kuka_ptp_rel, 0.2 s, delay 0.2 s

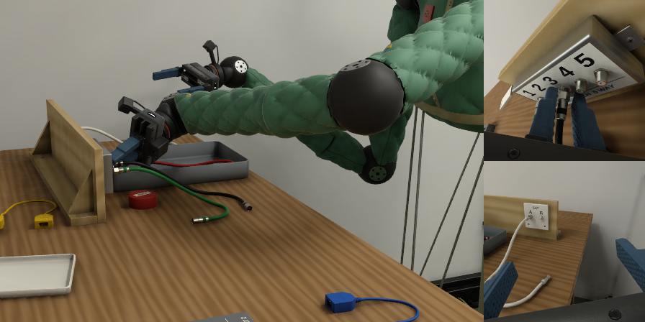R joints 1 16 14 125 57 -49 136, 725 -348 135, 91 41 -7, 41 -87 26, 110. L joints 72 34 -92 97 4 -105 -140, 905 218 81, 69 66 -29, 9 -48 -87, 17. Torso joints 642. Camera 976 1632 452, -21 -94 -25, -98 22 0

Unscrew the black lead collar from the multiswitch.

L: PTP_REL {A1 -2.00, A2 1.61, A3 4.38, A4 1.66, A5 2.56, A6 3.65, A7 5.28}
L: GRIP(0.5)
